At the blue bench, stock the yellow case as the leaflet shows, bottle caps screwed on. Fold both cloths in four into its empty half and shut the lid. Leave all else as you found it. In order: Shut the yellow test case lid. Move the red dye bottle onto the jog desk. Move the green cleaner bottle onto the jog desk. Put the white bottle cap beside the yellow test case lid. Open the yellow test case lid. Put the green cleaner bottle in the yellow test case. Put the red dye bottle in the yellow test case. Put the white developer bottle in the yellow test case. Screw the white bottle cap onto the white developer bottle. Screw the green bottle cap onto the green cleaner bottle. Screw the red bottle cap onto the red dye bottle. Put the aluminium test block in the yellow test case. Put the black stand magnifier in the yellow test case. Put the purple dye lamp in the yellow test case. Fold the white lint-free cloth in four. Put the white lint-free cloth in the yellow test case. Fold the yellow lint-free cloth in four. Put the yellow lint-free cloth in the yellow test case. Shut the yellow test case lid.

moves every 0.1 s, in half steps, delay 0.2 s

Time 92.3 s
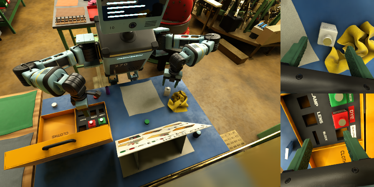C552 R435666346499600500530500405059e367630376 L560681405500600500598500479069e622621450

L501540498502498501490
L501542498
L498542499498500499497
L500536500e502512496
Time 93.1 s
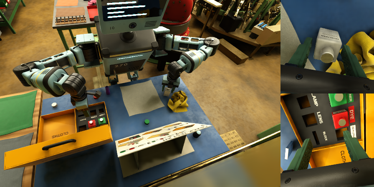C552 R435666346499600500530500405059e367630376 L560695404499600500598501479056e622627447

hold
L500500500500500500492
hold
L500500500500500500492
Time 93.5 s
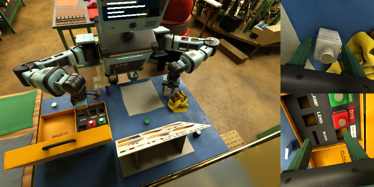C552 R435666346499600500530500405059e367630376 L560695404499600500598501479048e623627448

hold
L500500500500500500492
hold
L500500500500500500492
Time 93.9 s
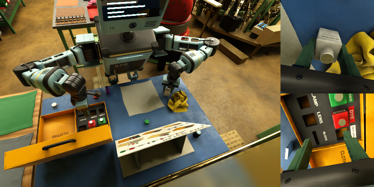C552 R435666346499600500530500405059e367630376 L560695404499600500598501479039e623627448

hold
L500500500500500500492
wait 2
L500478500
L500456500
L500436500
L500424500
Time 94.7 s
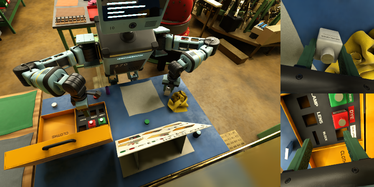C552 R435666346499600500530500405059e367630376 L560688405499600500598500479039e623625448

L497420501e494460508
L497422501
L500436500
L500456500
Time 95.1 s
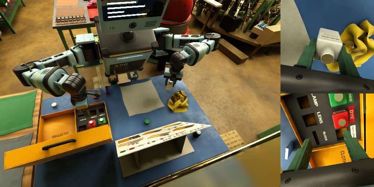C552 R435666346500600500530500405059e367630376 L560671404499600500598500479039e622618450

L500478500
hold
hold
hold
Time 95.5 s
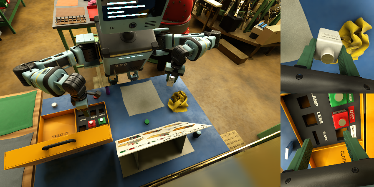C552 R435666346499600500530500405059e367630376 L560667405500600500598500479039e621616451

B500497497
B499491492
B498485486
B498479481
B497474477
B496470473
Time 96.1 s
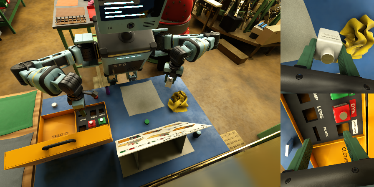C552 R427666347499600500527500404059e357630379 L553667401499600500597501476039e614616444

L498498499 B496468470
B496466469
B496466469
B496466469
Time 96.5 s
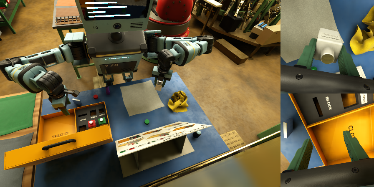C552 R403666349499600500519500402059e336630388 L534667393500600500595500468039e597616430

B496468470
B496471473
B497475477
B498480482
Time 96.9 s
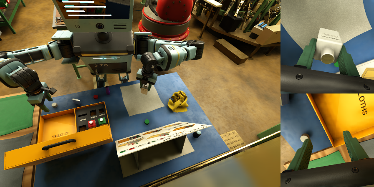C552 R375666355500600500509500400059e314630399 L509667385500600500591500459039e579616417

B498486487
B499492492
hold
hold
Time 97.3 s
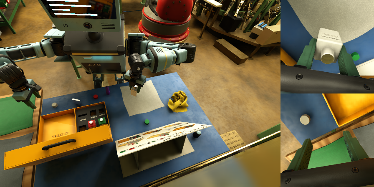C552 R363666358500600500504500400059e305630405 L498667382500600500589500455039e570616411

L484500488500506500500
L461500475500512500500
L442500462500516500500
L433500454500520500500
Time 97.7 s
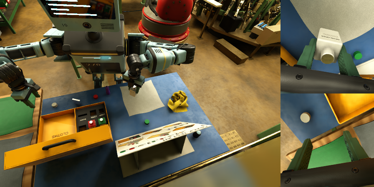C552 R364666358499600500504500400059e305630405 L496667381500600500588500452039e566614407

L430500452500522500500e436484438
L430500452499522502500e433484445
L430498452499522502500
L429500454500522500500
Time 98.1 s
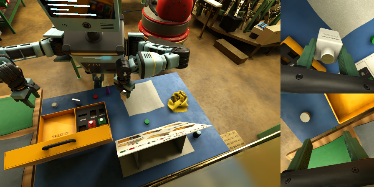C552 R363666358499600500504500400059e305630405 L481667371500600501579501439039e552611393

L429500454498522499500
L430500452497522501500
L430498452499522502500
L430500452499522502500e425502468
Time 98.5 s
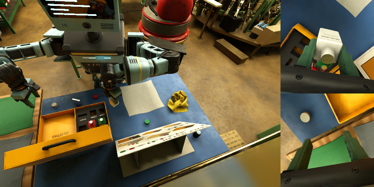C552 R363666358499600500504500400059e305630405 L466667360500600501568500427039e537612383

L430500452500520500500e424498474
L430500452498520499500
L430500452497522501500
L430498452499522502500
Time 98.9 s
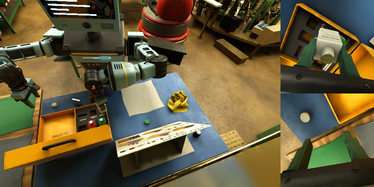C552 R363666358499600500504500400059e305630405 L450667350500600501555501417039e519612376

L430498452499522502500
L431502455498522499500e412506495
L434510456498520499500
L441522460497518501500
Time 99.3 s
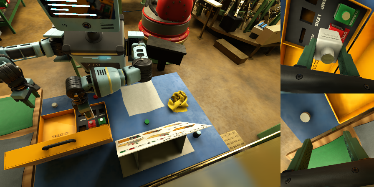C552 R363666358499600500504500400059e305630405 L434667339499600501540501408039e500615373

L464550473499512502500
L488572488
L502568496
L503546499
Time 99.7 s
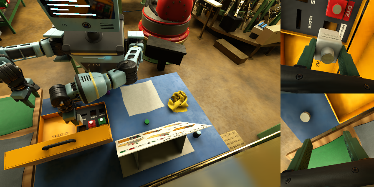C552 R363666358499600500504500400059e305630405 L424675333500600501530501404039e489623372

L499522502
L499508502
hold
hold
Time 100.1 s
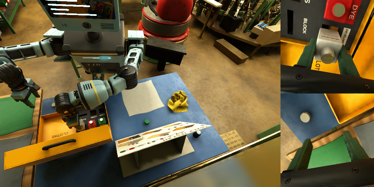C552 R363666358500600500504500400059e305630405 L424684333499600501530501405039e490626372

L503502497
L506506496e503498499
L506510496e500494500
L503508497
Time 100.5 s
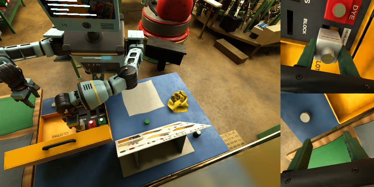C552 R363666358500600500504500400059e305630405 L424685332499600501530501405039e490626372

L503502497498498499500
hold
hold
hold
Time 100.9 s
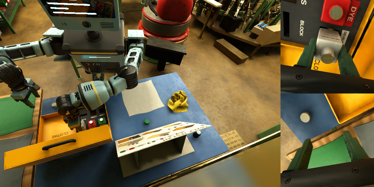C552 R363666358499600500504500400059e305629405 L425686332500600500531500405039e491626372

hold
hold
L498500499
L497500501
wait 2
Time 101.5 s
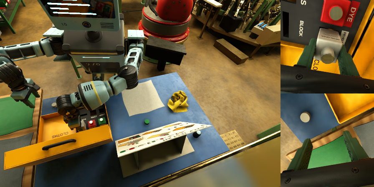C552 R363666358499600500504500400059e305629405 L425686332500600500531500405039e490626372

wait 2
L500502500502502501500
L500504500
L500504500
L500504500
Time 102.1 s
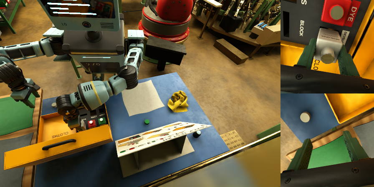C552 R363666358500600500504500400059e305629405 L425687332499600501530501405039e490626372

L500506500
L500508500
L500510500
L500510500
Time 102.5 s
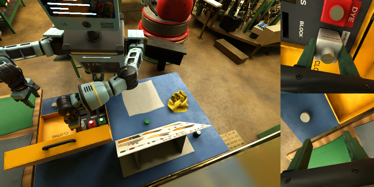C552 R363666358500600500504500400059e305629405 L425688332499600501530501405039e490627372

L500508500
L500508500
L500508500
L500508500
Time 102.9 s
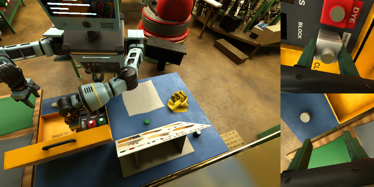C552 R363666358500600500504500400059e305629405 L425690332500600501530501405039e490628371

L500508500
L500508500
L500508500
L500508500
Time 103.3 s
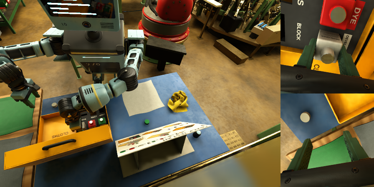C552 R363666358499600500504500400059e305629405 L425692332499600501530501405039e490630371

L500508500
L500506500
L498500499
hold
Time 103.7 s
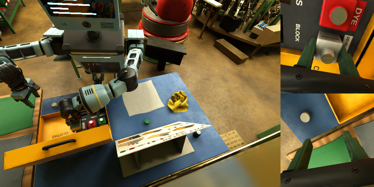C552 R363666358499600500504500400059e305629405 L425693332500600501530501405039e490630371

L500500500
hold
hold
hold
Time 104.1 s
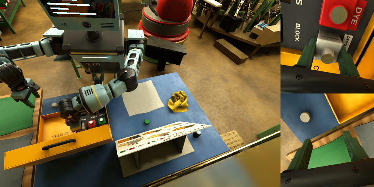C552 R363666358499600500504500400059e305629405 L425693332499600501530501405039e490630371

L498500499500500500513
hold
hold
hold
hold
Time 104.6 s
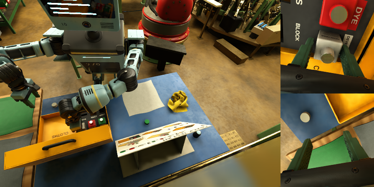C552 R363666358500600500504500400059e305629405 L425693332499600501530501405052e490630371

hold
hold
hold
L502500501
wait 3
R501502503500492500500 L500476500
R502502505500484500500 L502450501
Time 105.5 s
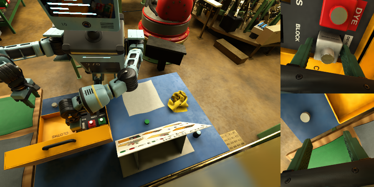C552 R363666358499600500505500400059e305629405 L425693332500600501530501405052e490630371

R502502510500478500500 L505428503500496500500
R503504512500474500500 L512420503500492500503
R503506512500472500500e497502503 L531438505500482500500e531458503
R504506511500472500500 L549464509500472500500
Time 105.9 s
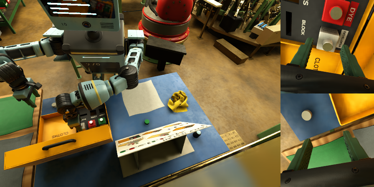C552 R364666360500600500520500402059e304630405 L426679332499600501533501405052e492623372

R504504511500472500500 L557484511500468500500
R504504511500472500500 L557494511501466498500
R503504512500472500500 L557498511501466498500
R501504512500472500500 L557498511500468500500
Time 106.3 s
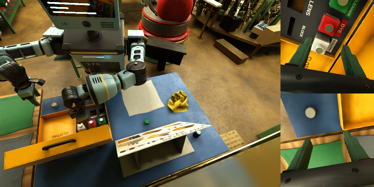C552 R365668363500600500541500409059e304631406 L438674334500600500554500416055e504618372

R502504510502472501500 L557498511500468500503e557486511
R504504511502472501500 L557498511500466500500
R503504512500472500500 L557498511500466500500
R503504512500472500500 L557496511500466500500
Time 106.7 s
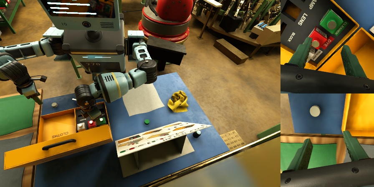C552 R365669365500600500559500420059e303632407 L450674337500600500573500432058e517616374

R504506511500472500500 L557498511501468498500
R504506511500470500500e498496504 L557498511501468498500
R502504510500472500500 L557500511500466500500
R503504512500472500500 L557500511500466500500
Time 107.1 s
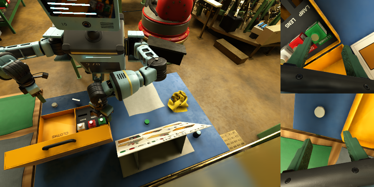C552 R366670368500600500576500435059e303632408 L463673339500600500588500453058e529615378

R503506512500472500500 L555500510500468500500e545492523
R502506510500472500500 L553502509500468500500e542492524
R502506510500472500500 L554504507502468501500e542498524
R504506511500472500500 L555506505502466501500
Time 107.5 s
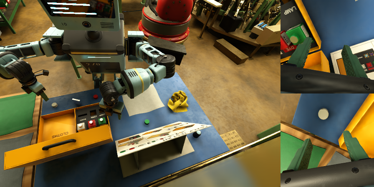C552 R366671370500600500589500455059e302632409 L476673342500600499598500480058e539614383

R502506510500472500500 L555506505500466500500
R502508510500472500500 L554508507501468498500
R502508510500472500500 L554506507501468498500
R503510508500472500500 L553506505500466500500
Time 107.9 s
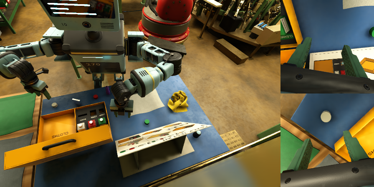C552 R367672372500600500596500473059e301633410 L487675343500600500600500502058e549615388

R503512508500472500500 L555508505500466500500
R503512508502472501500 L555508505500468500500
R501512507502472501500 L554506507500468500500e532500530
R502514505500472500500 L552506506500466500500
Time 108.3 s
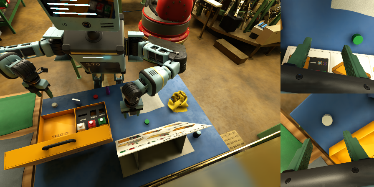C552 R368675374500600500600500494059e301634411 L499676344500600500596500527058e557617394

R500518504500472500500 L552506506500466500500
R500520504500472500500 L555508505500468500500
R501522503500472500500 L555508505500468500500
R500524500500472500500e498500504 L550510506500466500500
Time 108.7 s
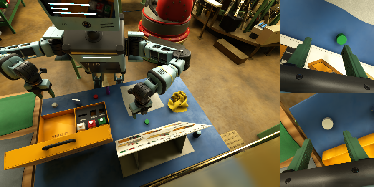C552 R368678375500600500599500516059e301636411 L511678345500600500586500551058e564618401

R500526500500472500500 L540518505500466500500
R500526500500472500500 L528526502501468498500
R500526500500470500500 L515538500501468498500
R500524500500472500500 L506542501500468500500e504510502
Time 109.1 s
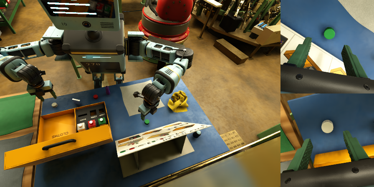C552 R368685375500600501592500540059e300637412 L520682346500600500568500573058e568621406

R500520500500478500500 L502538501498474499500e502506501
R500514500498484499500 L500526500498482499500
R500508500 L500514500500490500500
R500502500500498500500 L500504500
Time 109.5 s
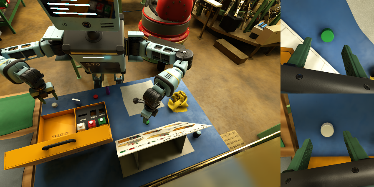C552 R368689375500600500585500553059e300639412 L521690346500600500554500584058e568623406

hold
hold
R500510500500500500497 L500510500
R500520500 L500520500500500500493
